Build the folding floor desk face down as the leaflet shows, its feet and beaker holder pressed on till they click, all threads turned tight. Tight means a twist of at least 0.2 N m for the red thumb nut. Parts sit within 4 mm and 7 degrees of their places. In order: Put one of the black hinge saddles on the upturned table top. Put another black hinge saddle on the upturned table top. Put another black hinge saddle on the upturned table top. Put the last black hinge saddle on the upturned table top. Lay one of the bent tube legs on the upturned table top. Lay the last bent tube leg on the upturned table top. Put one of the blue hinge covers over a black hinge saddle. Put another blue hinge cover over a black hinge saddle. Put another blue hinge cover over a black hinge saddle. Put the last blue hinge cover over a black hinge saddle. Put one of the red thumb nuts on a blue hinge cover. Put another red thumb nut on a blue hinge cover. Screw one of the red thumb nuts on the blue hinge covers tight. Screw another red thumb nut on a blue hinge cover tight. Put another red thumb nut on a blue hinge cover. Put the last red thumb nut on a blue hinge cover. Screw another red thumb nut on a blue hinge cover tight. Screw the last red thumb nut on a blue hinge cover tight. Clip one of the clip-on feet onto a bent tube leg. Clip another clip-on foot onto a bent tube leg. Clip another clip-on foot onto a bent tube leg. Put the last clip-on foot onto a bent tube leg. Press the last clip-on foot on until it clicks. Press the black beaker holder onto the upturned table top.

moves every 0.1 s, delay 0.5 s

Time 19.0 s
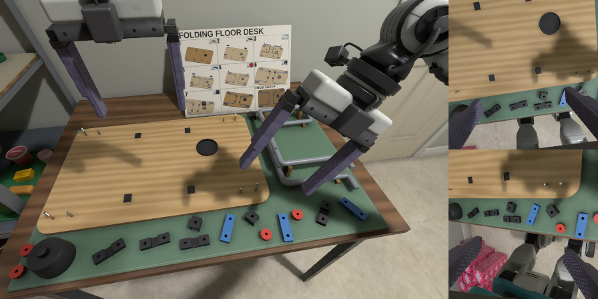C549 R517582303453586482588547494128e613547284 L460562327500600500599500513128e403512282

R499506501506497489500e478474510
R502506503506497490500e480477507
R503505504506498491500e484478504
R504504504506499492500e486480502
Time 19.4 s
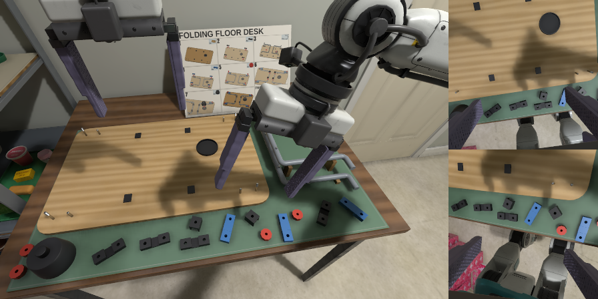C549 R509586300470594484595532507128e602537295 L460562327500600500599500513128e403512282

R504503504505499493500e489482501
R504502504504499495500e491487500
R503501503503500496500e494490500
R502501502
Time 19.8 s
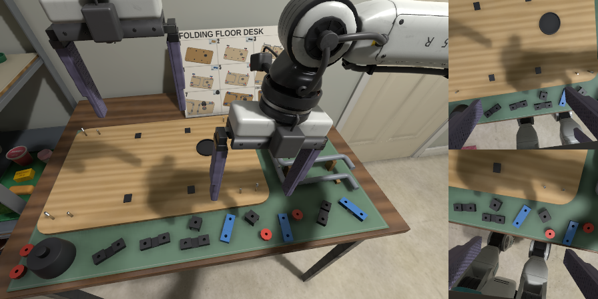C549 R509589300487599491598514515128e592525300 L460562327500600500599500513128e403512282

R501500501
hold
hold
R501501500500500500460 L500502499500500500460
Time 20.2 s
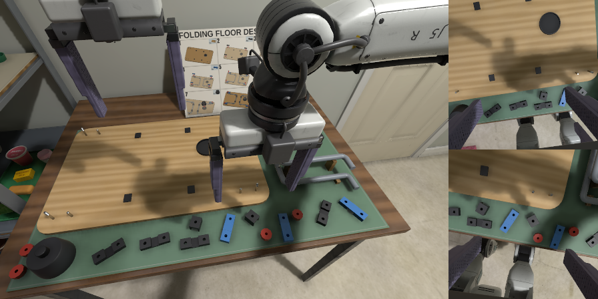C549 R510590302498600499598502517128e587517300 L460562327500600500599500513128e403512282

R509506501500504500460 L499509495500499500460
R519512503500508500460 L498518490500498500460
R529517505500511499500 L498528484500498500460
R537521507500514499460 L497535480500498500476
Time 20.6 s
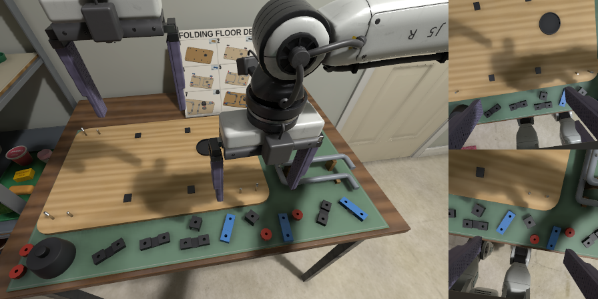C549 R511590302500600500599500517128e586516300 L460562327500600500599500513128e403512282

R541524508500516500460e536512480 L496539477500497500500
R543525507500517500460 L497541476499497500500
R543524507501518499465 L497542476499497500500
R543525507500517499500 L496542476500497500500
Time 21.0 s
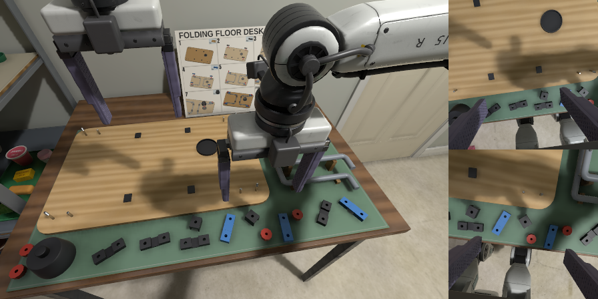C549 R515593303500600500599500511120e590518299 L460566325500600500599500515103e400514281

R541524507500516499500 L496542476500497500500
R538523507500516499500 L497541476500497500500
R533519506500514500500 L497539477500497500500e491516495
R528516505501511500500 L496536479499497500500e492513495
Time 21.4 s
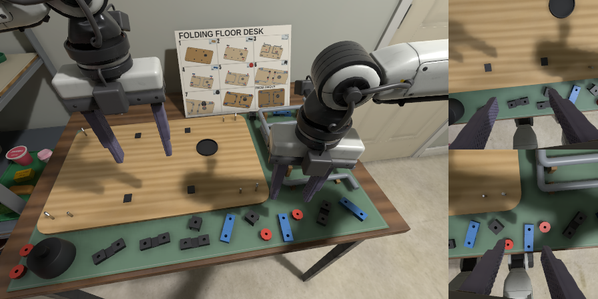C549 R533603306500600500599500487048e605524290 L458583315500600500598500518079e393521279

R521512504501508499500 L497531482499497500500
R516509503500506499500 L498527484500498500500
R509505502 L498520488
R502501500500501500500 L498514492500499500500
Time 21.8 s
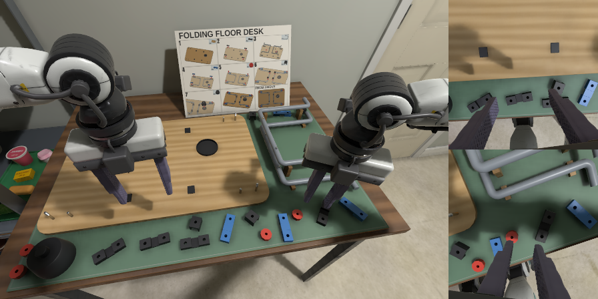C549 R551614309500600500593500462032e617531279 L457602305500600500597500523079e387530277

L499508496
hold
R500500501
hold
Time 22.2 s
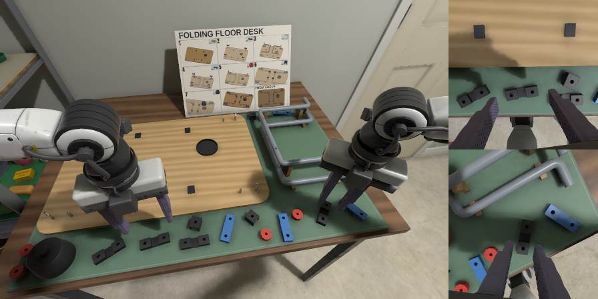C549 R561620310500600500587500450032e622535272 L455616296500600500596500527079e385536275

R500500500
hold
R500506500 L500505500
R500515500 L501515500
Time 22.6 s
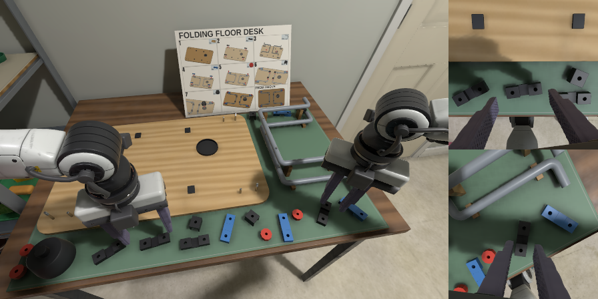C549 R561620310500600500586500449032e623535271 L455620294500600500596500528079e384538274

R499522500500499500500 L501522500
R499525501e496503507 L501524500
R500522500 L500522500
R500516500 L500517500
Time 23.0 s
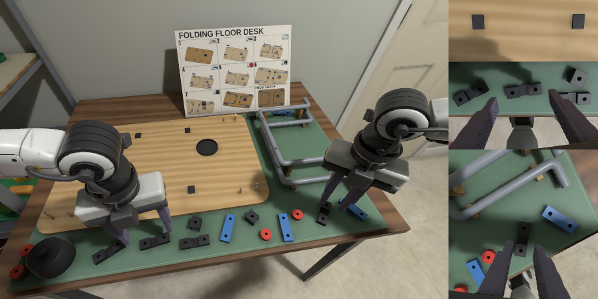C549 R561620311500600500586500449032e623535271 L455620294500600500596500528079e384538274

R500510500 L500510500
R500504500 L500504500
hold
hold
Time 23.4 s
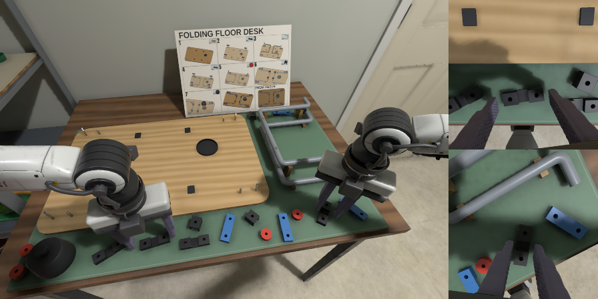C549 R561630311500600500587499450032e621536274 L455630294500600500596500528079e385542275

hold
R500500500500500500482 L500500500500500499482
hold
hold
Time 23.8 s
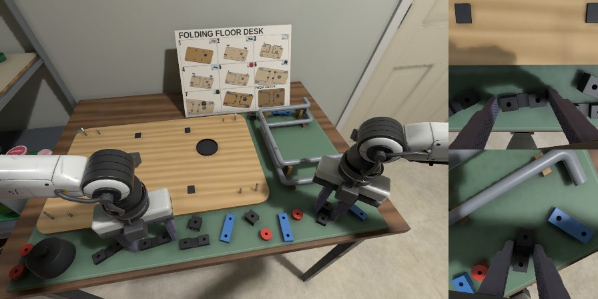C549 R561633311500600500587500450032e621538275 L455633294500600500596500528079e385545276

hold
hold
hold
hold
R500500500500500500490 L500500500500500500492
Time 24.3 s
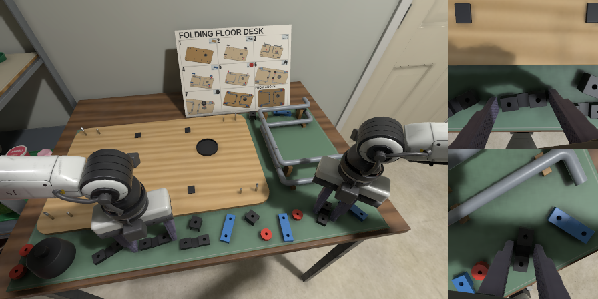C549 R561633311500600500587500450031e621538275 L455633294501600500596499528079e385545275

R500495500 L499494500
R499485501 L499483500
R492477503500503501500 L491475503
R481474506500509500500 L476474506500501501500
R470477510500516500500 L463479510499502500500e476484476
R461485514500523500500 L455488512499503500500
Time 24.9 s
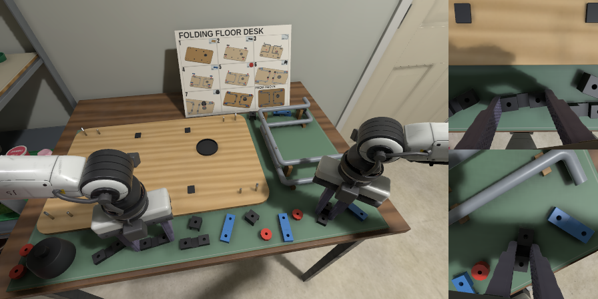C549 R561633310500600500587500450021e621538275 L455633294501600500596499528067e385545275

R457492516500527500500 L452495514500503500500
R455496516500527500500 L450497514500503501500
R456496515501527501500e463494529 L450496514500503501500
R459496514501525501500e465495524 L450497514500504501500
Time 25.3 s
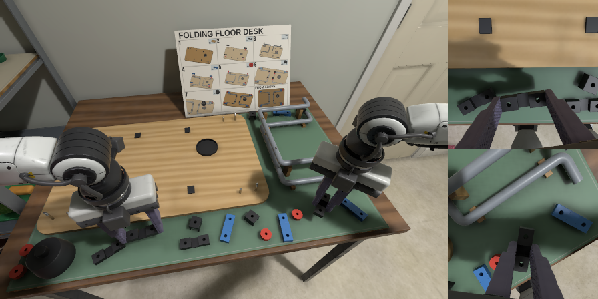C549 R555623313500600500581500442021e619535277 L448623296500600500596499527067e380540271

R464496513501522501500 L452497513500504500500
R470497511500519501500 L454496513500503500500
R476498508500515501500 L458497511500503501500e495495487
R482498506500512500500 L464498510e496497491
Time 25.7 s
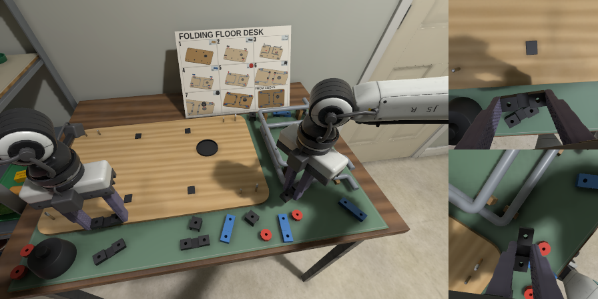C549 R536621320501600500553499415021e605533292 L427621302501600500597499522067e370538258

R489499505501508500500 L471498508501502501500e497500492
R495500502 L478499506
L487499504500501500500
hold
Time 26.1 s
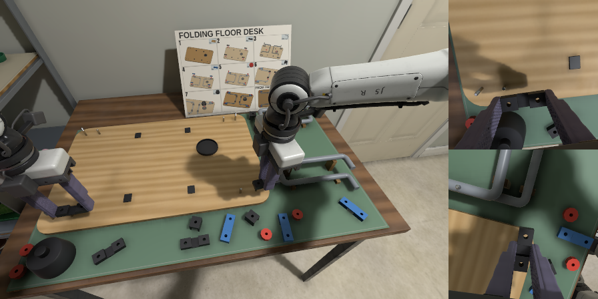C549 R522618325500600500523500403021e591531301 L406619309501600499598499517067e365537248

L499500500
hold
hold
R499500500
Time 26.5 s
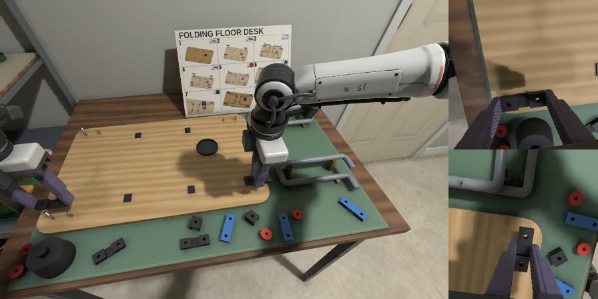C549 R517618326500600501514500401021e586531304 L394618312501600500599499515067e364537245

R497501500
R495502500499499500500 L500501499
R495502500 L501502497
R495502499 L501503496500500501500
R495502499 L501503496
R495502500 L501503496
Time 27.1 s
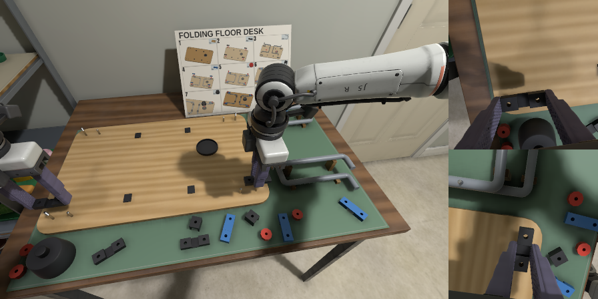C549 R517618327500600501514501401021e586531304 L394618312501600500599499514067e363537245

R495502500500499500500 L501503496
R496503500 L500504497
R497504500 L500504498
R498505500 L501505499
